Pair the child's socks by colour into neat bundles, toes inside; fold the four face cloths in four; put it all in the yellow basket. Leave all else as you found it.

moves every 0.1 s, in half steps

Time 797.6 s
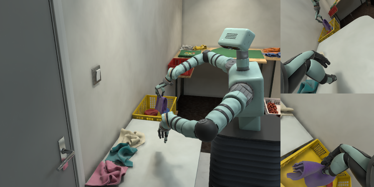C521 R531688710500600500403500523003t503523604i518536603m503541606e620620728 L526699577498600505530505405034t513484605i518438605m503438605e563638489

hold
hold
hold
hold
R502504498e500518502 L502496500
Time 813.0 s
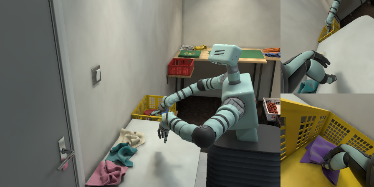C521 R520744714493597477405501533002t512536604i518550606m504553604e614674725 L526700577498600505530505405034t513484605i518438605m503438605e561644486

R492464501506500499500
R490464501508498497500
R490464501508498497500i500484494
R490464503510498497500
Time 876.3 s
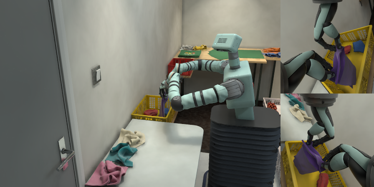C521 R543685723495600500402495483002t513534604i518548606m503550604e619650781 L537688705497600504571505430001t514475605i518460605m503462605e553662615

hold
hold
hold
hold
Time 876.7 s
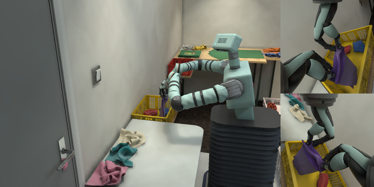C521 R543685723495600500402495483002t513534604i518548606m503550604e619650781 L537688705497600504571505430001t514475605i518460605m503462605e553662615

hold
hold
hold
hold
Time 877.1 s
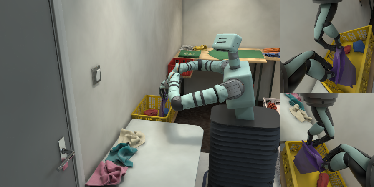C521 R543685723495600500402495483002t513534604i518548606m503550604e619650781 L537688705497600504571505430001t514475605i518460605m503462605e553662615

hold
R500504500 L502504498
R500512500 L500512498
R500516500 L500516498
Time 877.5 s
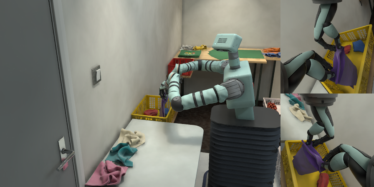C521 R542687723495600500402495483002t513534604i518548606m503550604e619651781 L537689705497600504571505430001t514475605i518460605m503462605e553663614

R498518500 L498518498
R492516501500500502500 L492518501500500502500
R486514503500500504500 L486514503502500504500
R479510506498500504500 L478512504504500504500
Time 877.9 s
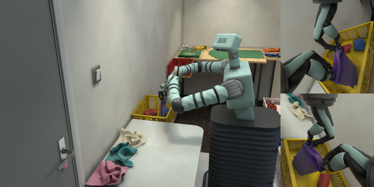C521 R540692724494600499402494483002t513534604i518548606m503550604e619654781 L534694706495600504571506430001t514475605i518460605m503462605e554666615

R473508509498500504500 L472510505
R471508507501500506500 L473508507502500504500
R473510507501500506500 L473508507504500504500
R477508508 L474510505504500504500
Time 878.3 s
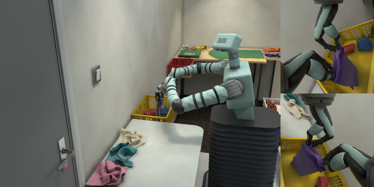C521 R533694726491600499402491483002t513534604i518548606m503550604e617657779 L528697708494600507571509430001t514475605i518460605m503462605e555667616

R477508507498500504500 L476510505504500504500
R475508507499500506500 L475508507505500506500
R477510507501500506500 L475508507
R477510507501500506500 L476510505502500504500
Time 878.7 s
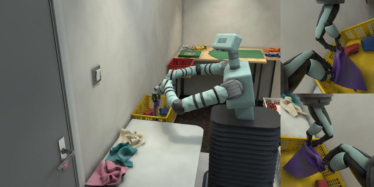C521 R528697728488599498402487483002t513534604i518548606m503550604e616660777 L522699710491599509571512430001t514475605i518460605m503462605e555668617

R477512507 L476512505504500504500
R479512506500502504500 L478514504504500504500
R481514506499502506500 L480514504505500506500
R481516506499500506500 L480514504
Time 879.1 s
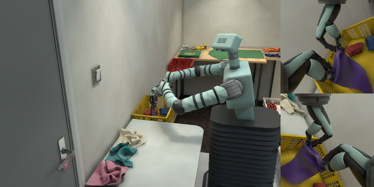C521 R522701730484599497403484484002t513534604i518548606m503550604e614662775 L517703711489599512570516431001t514475605i518460605m503462605e556670618

R481516506501500506500 L478516504502500504500
R481516506500500504500 L478518504504500504500
R480518504500500504500 L480518504504500504500
R480518504499500506500 L482518504502500504500
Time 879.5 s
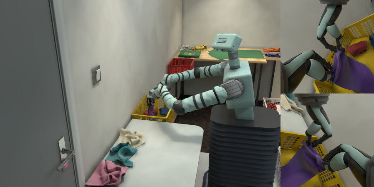C521 R517705731481598497403481483002t513534604i518548606m503550605e613665772 L511708713487598514570519431001t514475605i518460605m503462605e557671620

R483516506499500506500 L482518504503500506500
R483516506501500506500 L482518504505500506500
R483518506 L480518504504500504500
R482520504500500504500 L480518504504500504500
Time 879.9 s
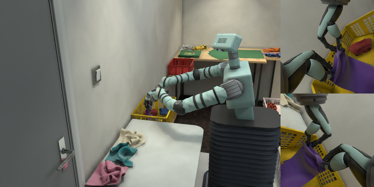C521 R512710733478598497404478483002t513534604i518548606m503550605e611668770 L507713715484597516569522432001t514475605i518460605m503462605e558672623

R482518504499500506500 L482518504504500504500
R483518506499500506500 L484520504504500504500
R483518506501502506500 L482518504505500506500
R483518506501502506500 L482518504
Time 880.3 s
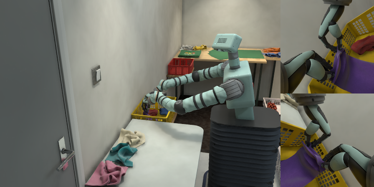C521 R508715734474597496405474484002t513534604i518548606m503550605e610671767 L502718716481596519569526432001t514475605i518460605m503462605e560673626

R482518504499500506500 L484518502502500504500
R484518504499500506500 L484520502505498506500
R484518504501500506500 L484520504505498506500
R486518505500500504500 L486518503504500504500
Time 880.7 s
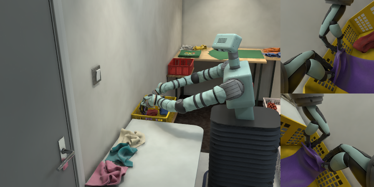C521 R503720736470595495406470484002t513534604i518548606m503550605e608673763 L498723717479595521568530433001t514475605i518460605m503462605e562674631

R488514503500500504500 L488514501
R490512501500500504500 L492510501502500504500
R494508501 L496506498
R500502500500500502500 L500502498
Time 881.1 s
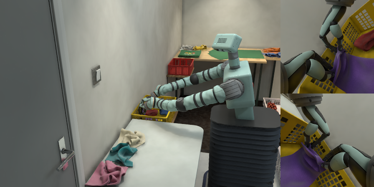C521 R500724737469595495407468484002t513534604i518548606m503550605e606674760 L495726718477595523567532434001t514475605i518460605m503462605e563673636

R502496498
hold
hold
R504496498
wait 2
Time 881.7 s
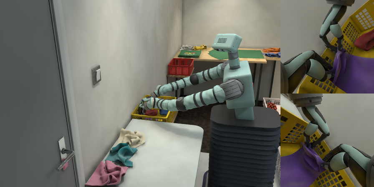C521 R500724737468595495407468484002t513534604i518548606m503550605e606674760 L494727718477595523568532434001t514475605i518460605m503462605e564673637

R506496497 L508494495
hold
hold
hold
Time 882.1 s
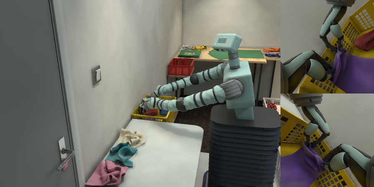C521 R500724737468595495407468484002t513534604i518548606m503550605e606674760 L495727718477595523567532434001t514475605i518460605m503462605e563673636

R510496495500500496500 L510496495498500498500
R515496494501500492500 L515494494495500494500
R521496494503500488500 L521494494493500491500
R527496491503500486500e499486506 L525494493489500489500
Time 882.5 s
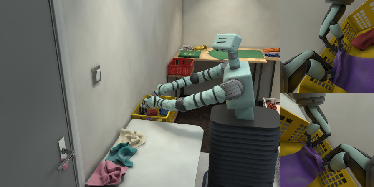C521 R504724736475597496405475483002t513534604i518548606m503550605e607673761 L498727718482597518569526432001t514475605i518460605m503462605e563673635

R531498489504500483500e497484506 L529494493487500487500
R533498488504500479500 L531496493486502485500
R533500488504500479500 L531500491486502485500
R531504489504500481500 L529500491486500485500
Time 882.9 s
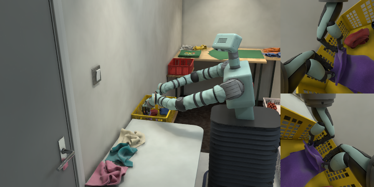C521 R511725734489599499402489483002t513534604i518548606m503550604e607670764 L504727716492599508571511430001t514475605i518460605m503462605e562672634

R529508491502500482500 L527504491487500487500
R525508491502500484500 L525504493489500489500
R519506492503500488500 L521504494491500491500
R515504494503500490500 L515502494493500493500
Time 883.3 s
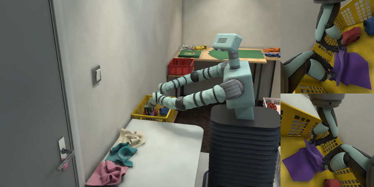C521 R516728732500600500401500483002t513534604i518548606m503550604e607669764 L509729715500600500571500430001t514475605i518461605m503463605e563672635

R510502497501500494500 L510500497
R504498498
hold
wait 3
R500496498 L502496496
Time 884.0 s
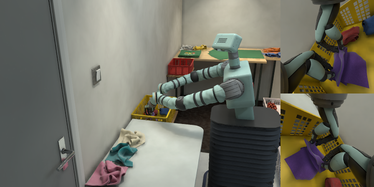C521 R517728732502600501401502483002t513534604i518548606m503550604e606669764 L509729715501600499571499430001t514475605i518461605m503463605e563671636

L500496496
hold
hold
hold
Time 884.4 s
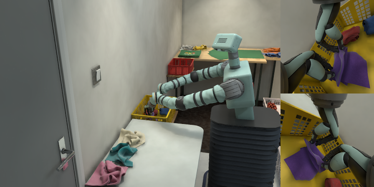C521 R516728732502600501401502483002t513534604i518548606m503550604e606669763 L509729715501600499571499430001t514475605i518461605m503463605e563671636

R504482498 L506484495
R506468497 L509470493e486488485
R508456495500500502500 L511456493502500502500
R509446493500500504500 L513446491
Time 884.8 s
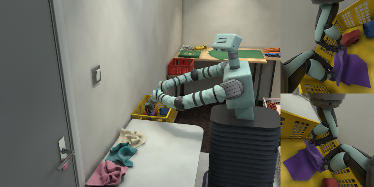C521 R517721732500600501401500483002t513534604i518548606m503550604e607667766 L510722714500600500571500430001t514475605i518461605m503463605e560670632

R512438495 L515440490502500502500
R514434495498500502500 L517436490
R515432492498500504500 L517434490502500502500
R515432494 L519434492
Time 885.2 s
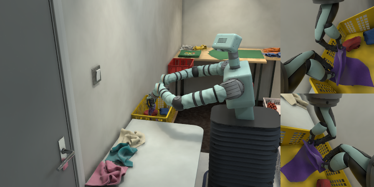C521 R520707730497600500401497483002t513534604i518548606m503550604e609661770 L513709712498600502572503430001t514475605i518461605m503463605e557667626

R515432494500500502500 L519434492502500502500
R517432492498500502500 L519434490
R519432494498500502500 L523434492502502500500
R521432494500500502500 L523434492502502502500
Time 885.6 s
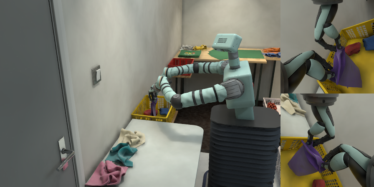C521 R524693729495600500402495483002t513534604i518548606m503550604e610654774 L518694711497600504571505430001t514475605i518460605m503463605e554662622

R523434492500500502500 L525434489
R525434491 L527436489500500502500
R527434493498500502500 L527436491
R527436491 L527436491502500500500e491466493
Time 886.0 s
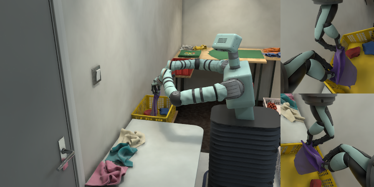C521 R529679728493600499402493484002t513534604i518548606m503550604e613647777 L523681709495600505571507430001t514475605i518460605m503463605e552656619

R527442491500498502500 L525442489502500500500
R523446492 L523448490
R519456494500500500500 L519458492500500502500
R515468494 L515468494
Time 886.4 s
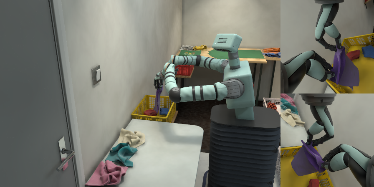C521 R534669726492600499402492483002t513534604i518548606m503550604e615641779 L528671708494600506571509430001t514475605i518460605m503463605e550650617

R510482497500500500500 L510482495
hold
L502498498
hold
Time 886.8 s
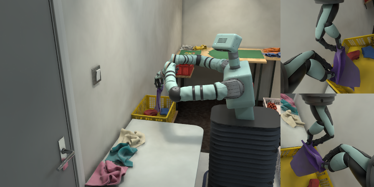C521 R534668726492600499402492483002t513534604i518548606m503550604e615640780 L528669708494600506571509430001t514475605i518460605m503463605e550649617

R502496498
hold
R502492498e500492498 L504492498
R504478498500500502500e504480496 L504478498e506482497
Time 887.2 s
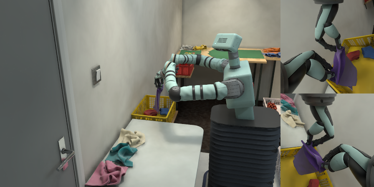C521 R534666726491600499402491483002t513534604i518548606m503550604e615639779 L528668708494600506571508430001t514475605i518460605m503463605e550648617

R506462497e507466493 L506460495502500502500e512462497
R506450497e507456489 L506448495e516450496
R504446498e505454487 L504446498e516448502
R502452498e503460488 L502454498e517456504
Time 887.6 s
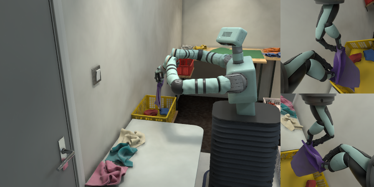C521 R535655726491600499402491483002t513534604i518548606m503550604e617629778 L529657708493600507571510430001t514475605i518460605m503463605e553637617

R498462500e503466488 L500462498e516462502
R498476500e505472487 L498474498500500498500e516468502
R498492500e501488492 L498492498e512486503
R500498498500500500500
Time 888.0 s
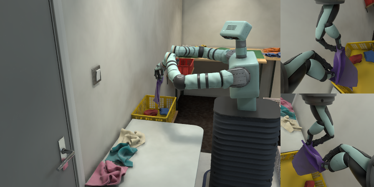C521 R534652726491600499402491483002t513534604i518548606m503550604e619622776 L529654708494600506571509430001t514475605i518460605m503463605e556630617

hold
hold
hold
hold
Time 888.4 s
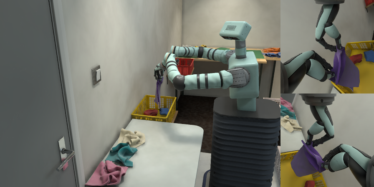C521 R534652726491600499402491483002t513534604i518548606m503550604e618623776 L528654708494600506571509430001t514475605i518460605m503463605e556631617

hold
L504496498
B499503500
B497512500
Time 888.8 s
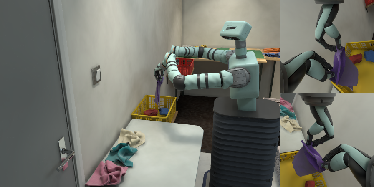C521 R534652726491600498402491483002t513534604i518548606m503550604e618623775 L528654707494600506571509430001t514475605i518460605m503463605e556631616

R502496496 B493524500
B489535500
B487545500
B485553500
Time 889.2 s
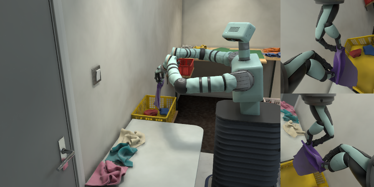C521 R534652707491600499402491483002t513534604i518548606m503550604e618623760 L528654689494600506571509430001t514475605i518460605m503463605e556631600

B484557500
B483558500
B484556500
B486551500
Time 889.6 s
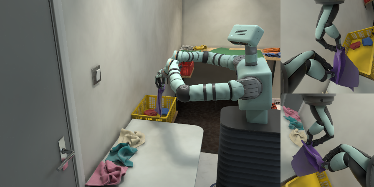C521 R533652680491600499402491483002t513534604i518548606m503550604e618623734 L527654662494600507571509430001t514475605i518460605m503463605e555631575

B488543501
B490534501
B493522500
B497510500
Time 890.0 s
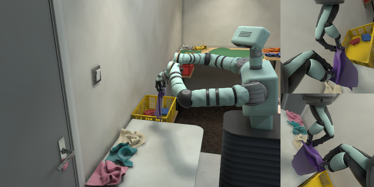C521 R533652666491600499402491483002t513534604i518548606m503550604e617623718 L527654647494600507571509430001t514475605i518460605m503463605e555631559

hold
hold
hold
hold
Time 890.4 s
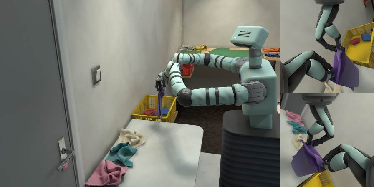C521 R533652668491600498402491483002t513534604i518548606m503550604e617623717 L527654649494600506571509430001t514475605i518460605m503463605e555631558

hold
hold
hold
hold
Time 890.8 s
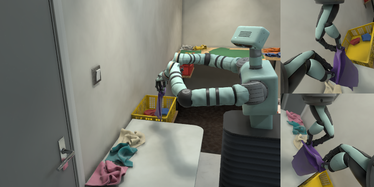C521 R533652667491600499402491483002t513534604i518548606m503550604e617623717 L527654649494600506571509430001t514475605i518460605m503463605e555631558

hold
hold
R504496496 L503496494
R509496487 L509496487
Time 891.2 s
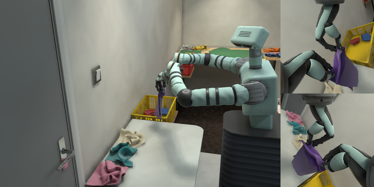C521 R533652667491600499402491483002t513534604i518548606m503550604e617623717 L527654648494600506571509430001t514475605i518460605m503463605e555631558

R514496478 L514496478
R519496470 L519498468
R524498461 L524498461
R529498455500500498500 L527498455
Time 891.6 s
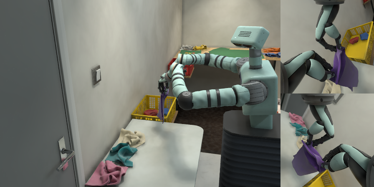C521 R537652660491600499402491483002t513534604i518548606m503550604e616622716 L532654641493600507571509430001t514475605i518460605m503463605e554631551

R531498452 L531500450498500498500
R531500450 L533500450
R533502452 L531502452
R533502454 L531502454
